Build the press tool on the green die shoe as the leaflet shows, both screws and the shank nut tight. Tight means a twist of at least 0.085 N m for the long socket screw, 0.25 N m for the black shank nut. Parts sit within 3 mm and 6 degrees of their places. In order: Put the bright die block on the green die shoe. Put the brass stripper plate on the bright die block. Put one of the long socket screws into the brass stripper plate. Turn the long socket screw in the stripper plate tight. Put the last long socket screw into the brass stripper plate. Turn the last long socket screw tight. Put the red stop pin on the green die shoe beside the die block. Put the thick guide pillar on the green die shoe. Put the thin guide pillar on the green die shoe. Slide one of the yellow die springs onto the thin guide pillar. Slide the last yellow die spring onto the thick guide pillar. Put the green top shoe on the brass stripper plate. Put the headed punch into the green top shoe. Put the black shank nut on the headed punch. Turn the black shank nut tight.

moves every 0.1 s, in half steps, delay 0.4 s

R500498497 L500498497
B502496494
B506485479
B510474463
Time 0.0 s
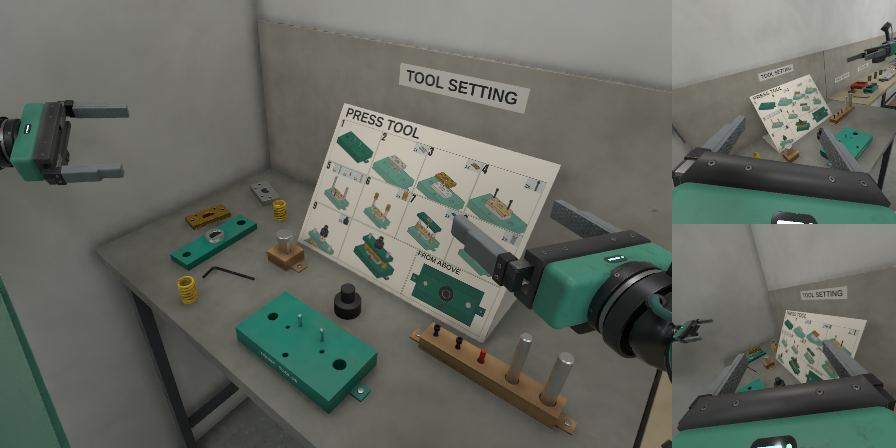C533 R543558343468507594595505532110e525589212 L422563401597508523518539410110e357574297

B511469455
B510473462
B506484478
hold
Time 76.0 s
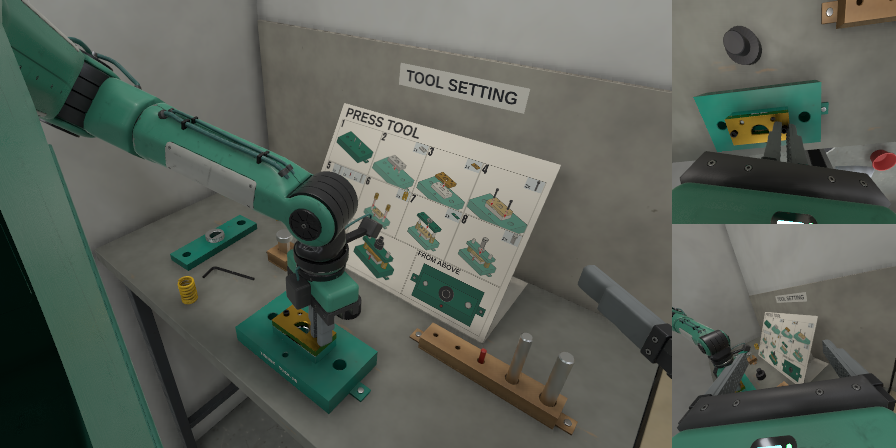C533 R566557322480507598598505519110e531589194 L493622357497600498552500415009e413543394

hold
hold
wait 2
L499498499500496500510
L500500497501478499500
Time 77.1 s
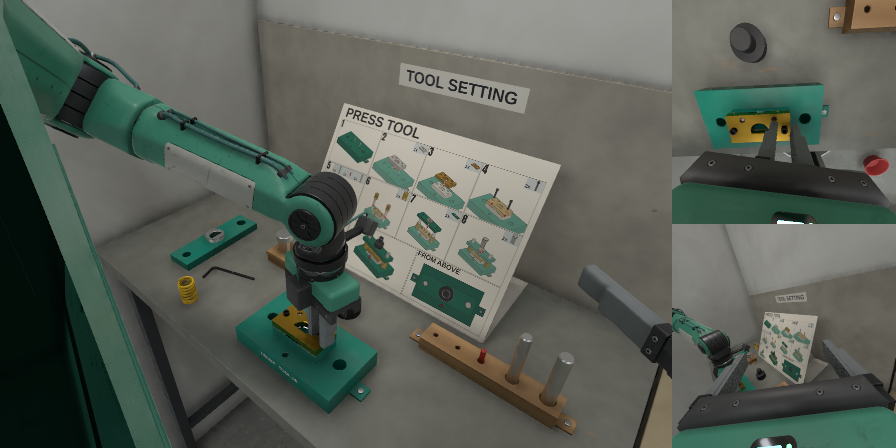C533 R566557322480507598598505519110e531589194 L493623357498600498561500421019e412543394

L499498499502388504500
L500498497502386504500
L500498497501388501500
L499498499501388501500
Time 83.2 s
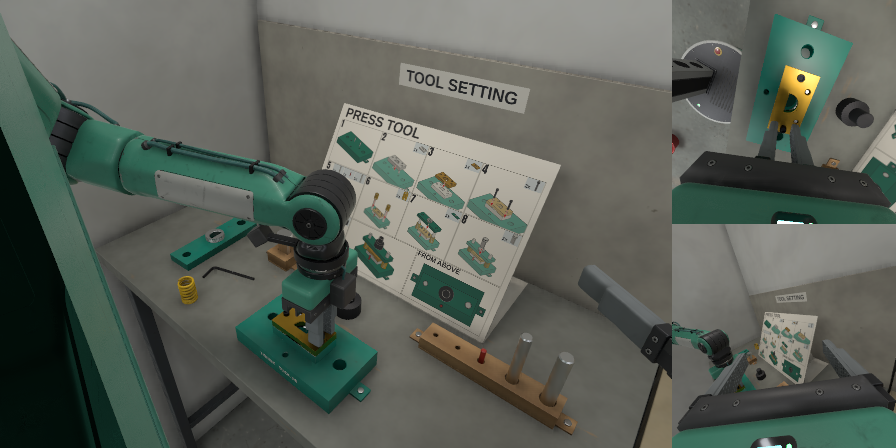C533 R566557322480507598598505519110e531590194 L493622358497600498547503588018e406556382

L499498499501384501500
L499500499503384503500
L500498497503388503482
L500498497501398501500
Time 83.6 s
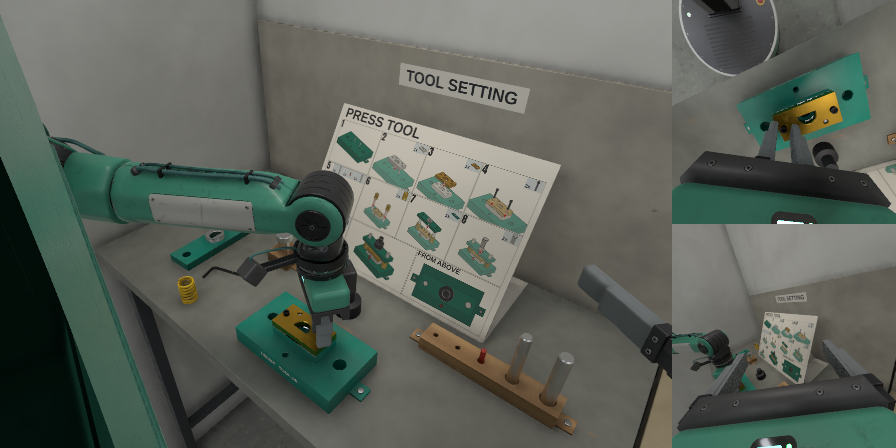C533 R566557322480507598598505519110e531590194 L493622357498600498464501593018e403565372

L499498499501422501500
L499500499501486501500
L499500499501550499500
L499500499500590497500
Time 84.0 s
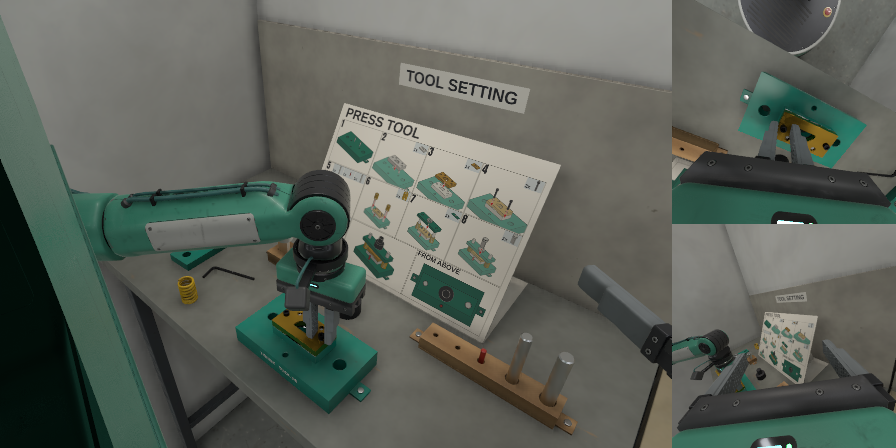C533 R566557322480507598598505519110e531590194 L493622357497600497406498534018e403575358

L499500499499608499500
L499498499499614499500
L499498499499614499500
L499498499499614499500
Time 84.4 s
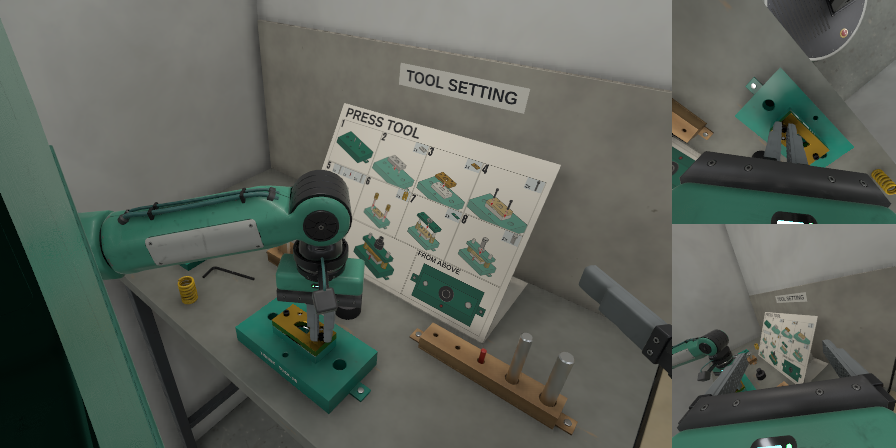C533 R566557322480507598598505519110e531589194 L494622357498600498402498519008e403577354

L499498499499616499500
L499498499499614499500
L499498499500616497500
L499498499500616497500
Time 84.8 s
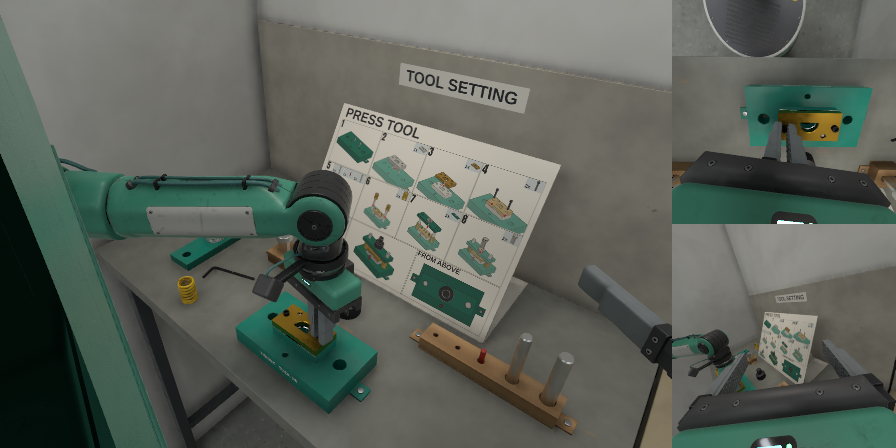C533 R566558322480507598598505519110e531590194 L494622357498600498446501584008e403567369

L499498499499614499500
L499498499499614499500
L499498499499616499500
L500498500499614499500
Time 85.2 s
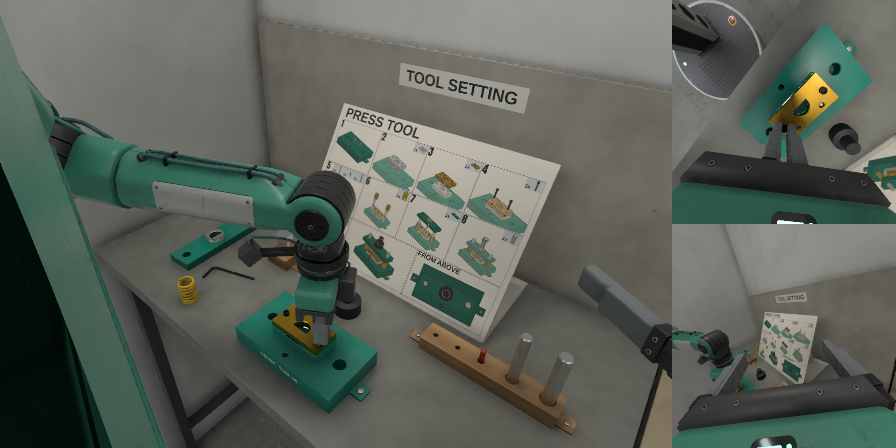C533 R566557322480507598598505519110e531590194 L494622357498600498527503596008e405558380

L500498500499612499500
L500498500498612496500
L501498499498612496500
L501498499500614497500
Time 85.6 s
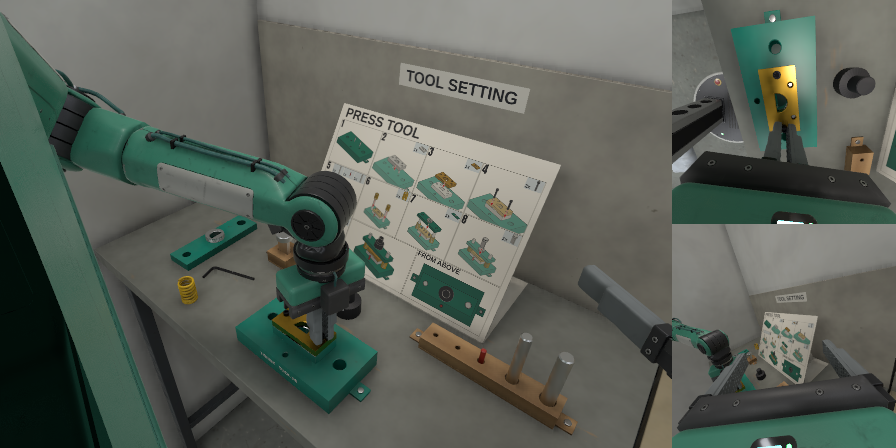C533 R566557322480507598598505519110e531590194 L493622357497600498591503542008e408551387

L501498499500612497500
L501498499497600497500
L501498499497582497500
L501498499500548497500
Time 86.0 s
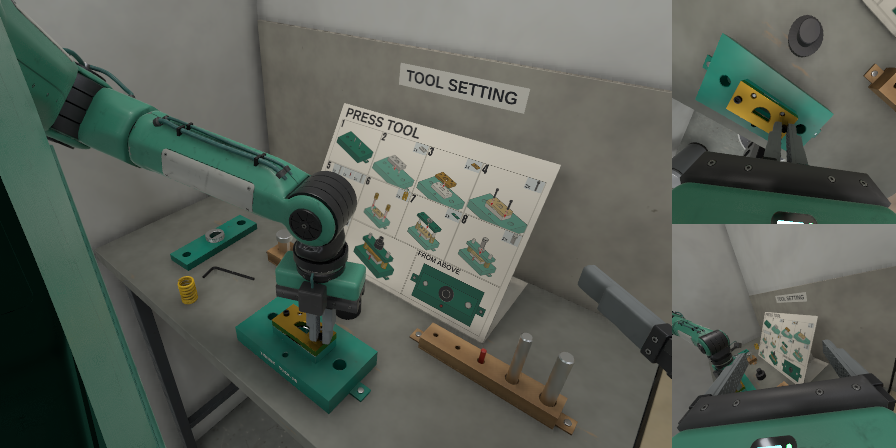C533 R566557322480507598598505519110e531590194 L493622357497600498596502471008e411545392

hold
hold
hold
L503498497500478500510
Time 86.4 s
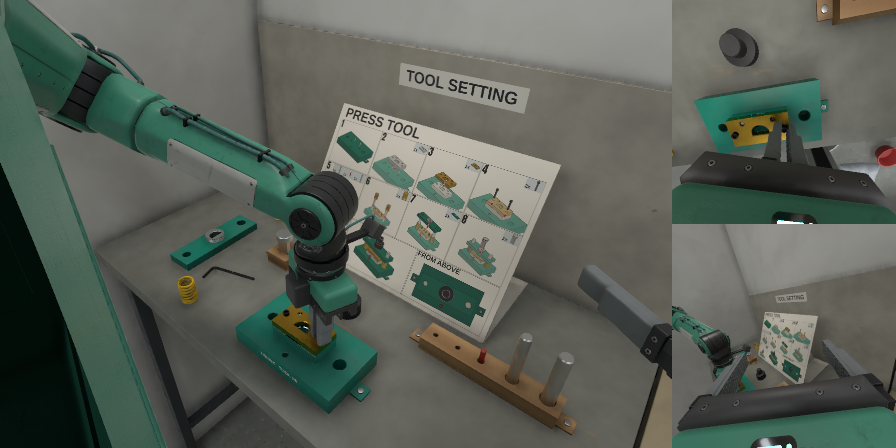C533 R566557322480507598598505519110e531590194 L493622357497600498548499412008e414541395

L503498497500452500500
L501498499503420500500
L499498499501396501500
L500498497501386501500
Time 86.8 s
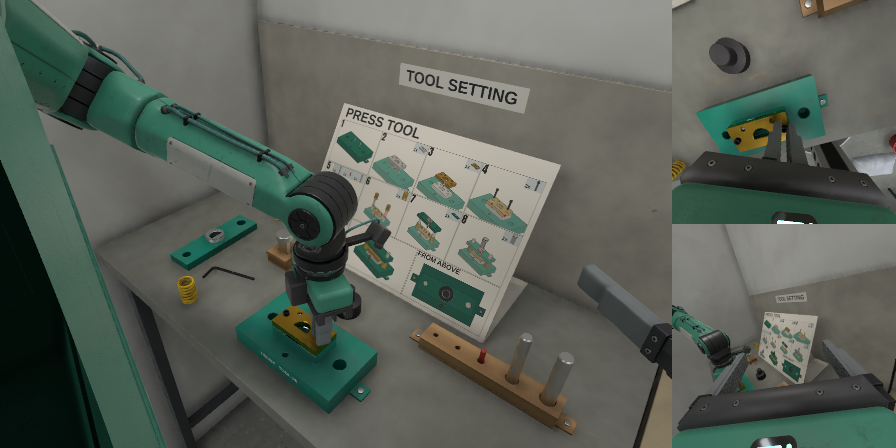C533 R566557322480507598598505519110e531590194 L493622357497600498535499406008e414541395

L500498497501384501500
L499498499503384503500e485532475
L499498499503382503500
L498500496501384501500
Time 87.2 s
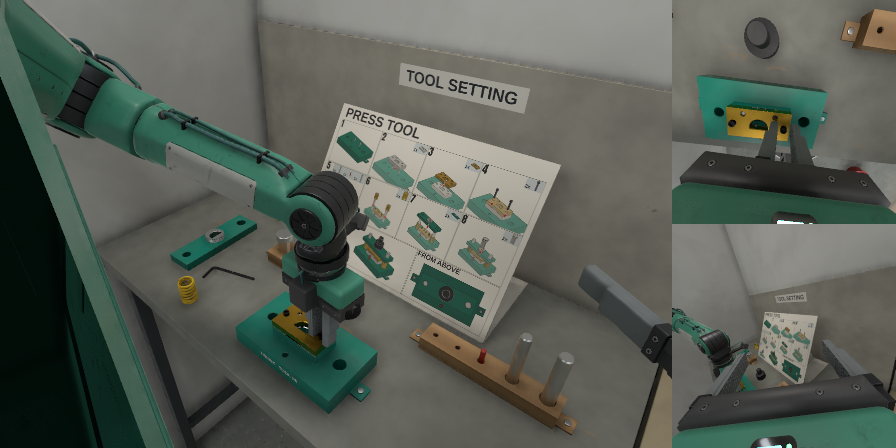C533 R566558322480507598598505519110e531590194 L494622358498600498578500438018e412543393

L497500497501384501500
L499498499503386503500
L499498499503384503500
L500498497501384501500
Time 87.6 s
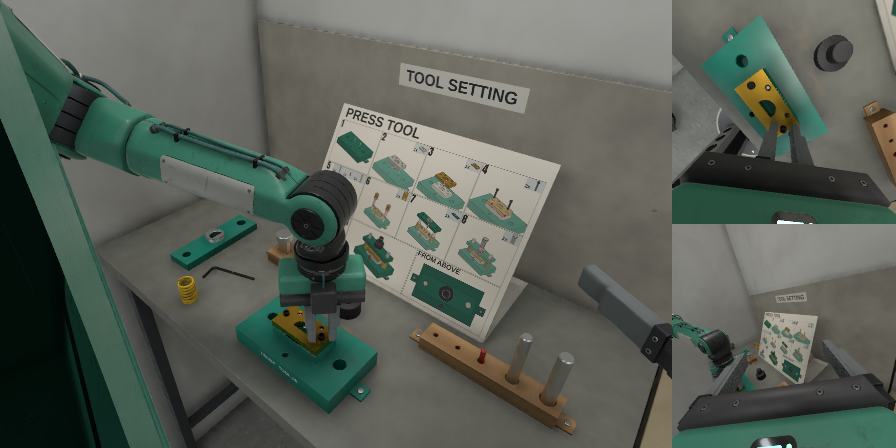C533 R566557322480507598598505519110e531589194 L494622358498600498598503520018e409550388

L500498497501386501500
L499500499501384501500
L499500499501384501500
L498498496501384501500
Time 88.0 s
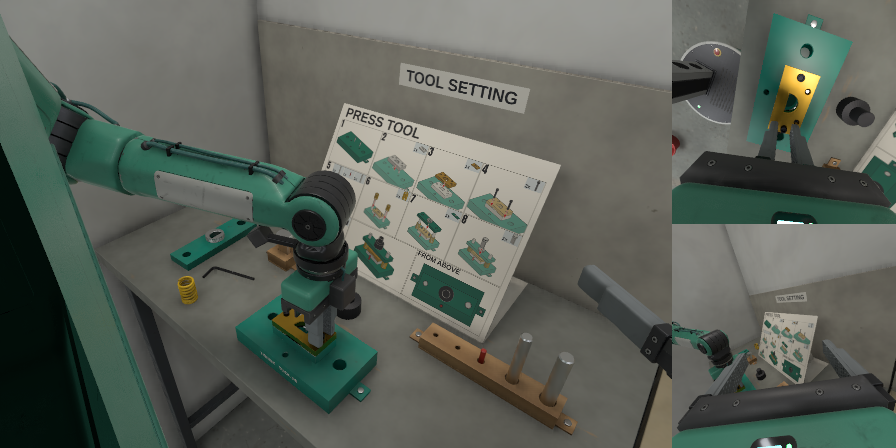C533 R566557322480507598598505519110e531589194 L493622358498600498548503588018e406556382

L500498497503384503500
L499498499502384504500
L499500499501388501482
L499500499501400501500
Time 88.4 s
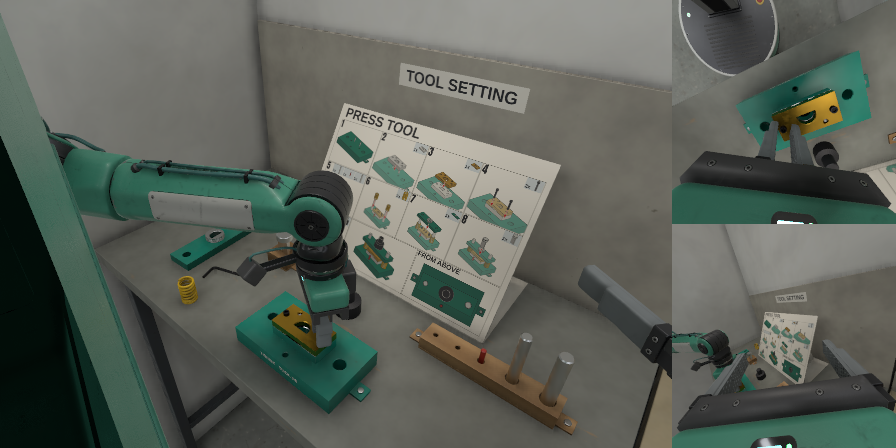C533 R566557322480507598598505519110e531589194 L493622358498600498465501593018e403564373

L497500497501422501500
L497500497501484501500
L499500499500548500500
L500500497499590499500
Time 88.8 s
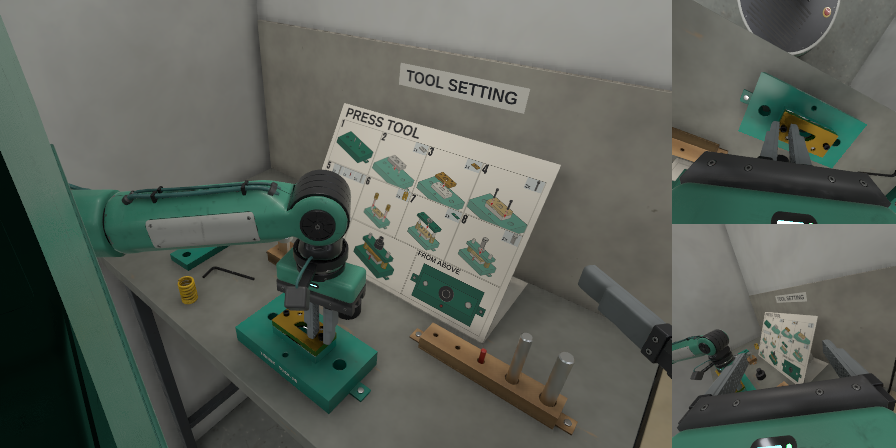C533 R566557322480507598598505519110e531589194 L494622357498600498406499534009e402574359

L500500497499608499500
L497498497499614499500
L497498497499616499500
L497498497499616499500
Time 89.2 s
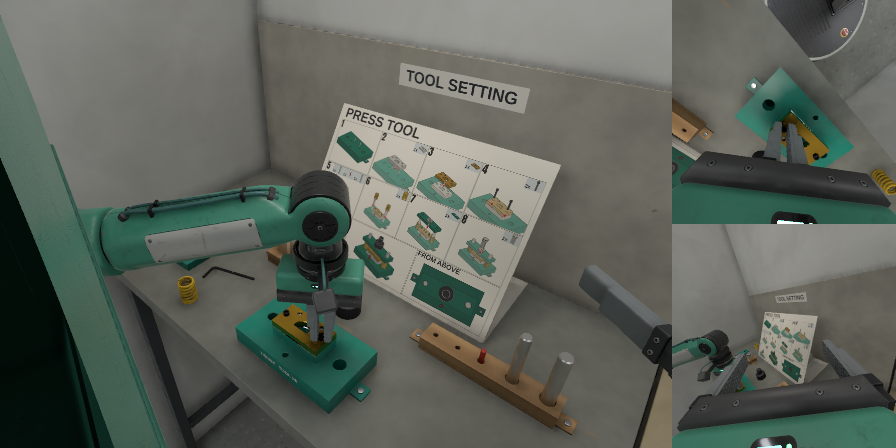C533 R566557322480507598598505519110e531589194 L494622357498600498402498519009e403577355

L497498497499614499500
L499498499499614499500
L499498499499614499500
L499498499499616499500
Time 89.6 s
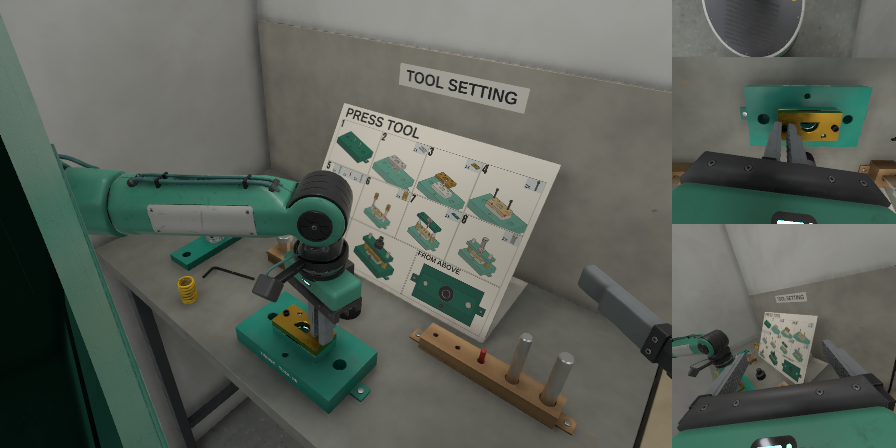C533 R566558322480507598598505519110e531589194 L494622357498600498447500585009e403567370

L499498499499614499500
L499498499499614499500
L499498499499614499500
L500498500498612496500
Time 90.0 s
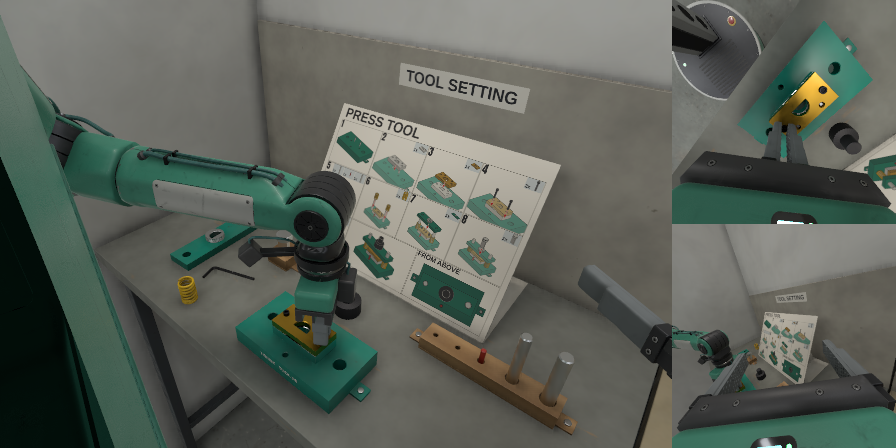C533 R566557322480507598598505519110e531589194 L494622357498600498528503596008e405558381

L500498500498612496500
L500498500500614497500
L500498500500614497500
L501498499500614497500
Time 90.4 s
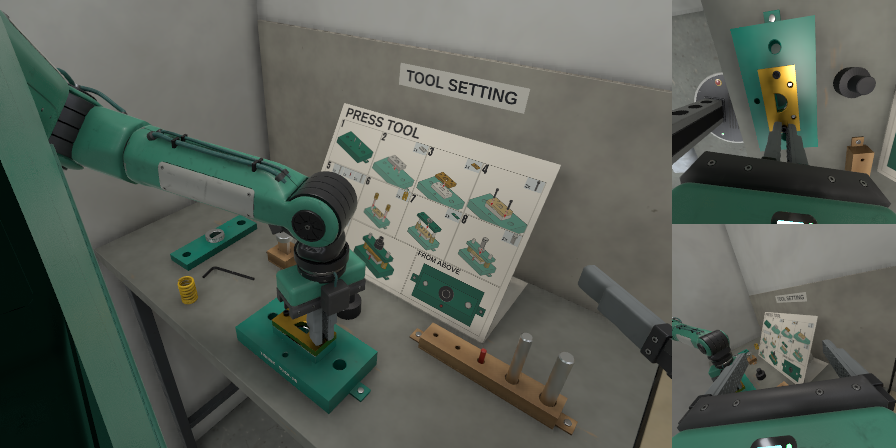C533 R566557322480507598598505519110e531589194 L494622357497600498586503551008e409551387

L501498499500612497500
L501498499497598497500
L501498499497580497500
L503498497500548497500
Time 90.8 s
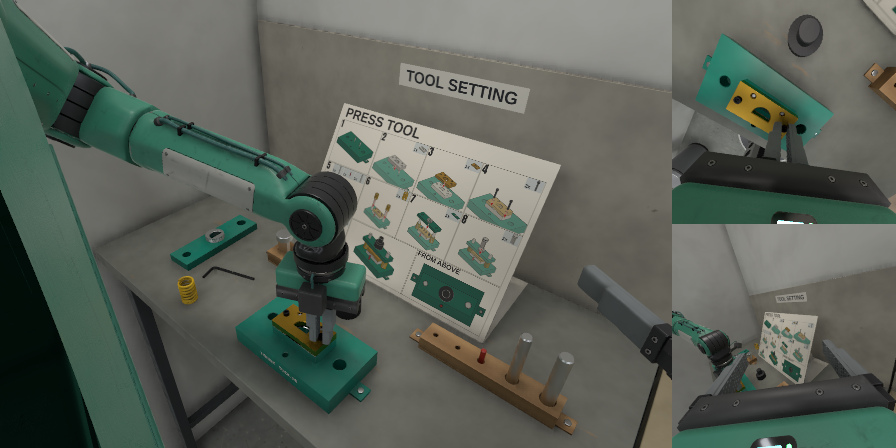C533 R566557322480507598598505519110e531589194 L493622357497600498592502461008e411545392

hold
hold
hold
L503498497500478500510
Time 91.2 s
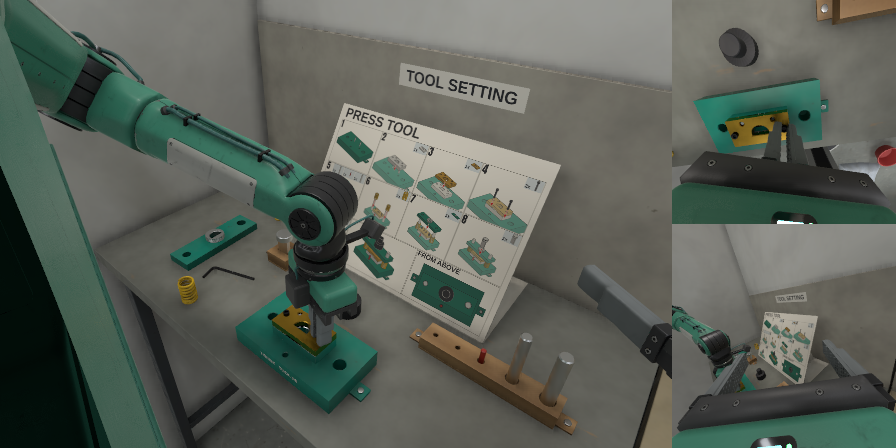C533 R566557322480507598598505519110e531589194 L493622357497600498542499409008e414541395

L503498497500452500500
L501498499503420500500
L499498499503396500500
L498498496501386501500
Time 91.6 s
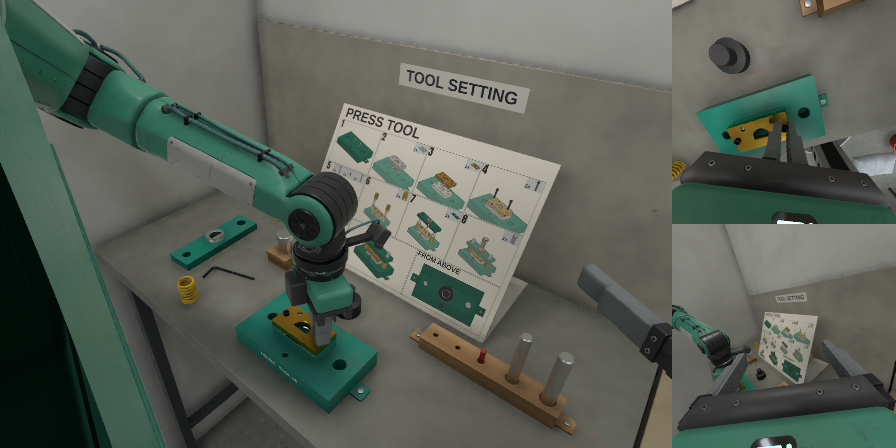C533 R566557322480507598598505519110e531589194 L493622357497600498535499406008e414540396

L500498497501384501500
L499500499503384503500e487532476
L499500499501384501500
L499498499501382501500
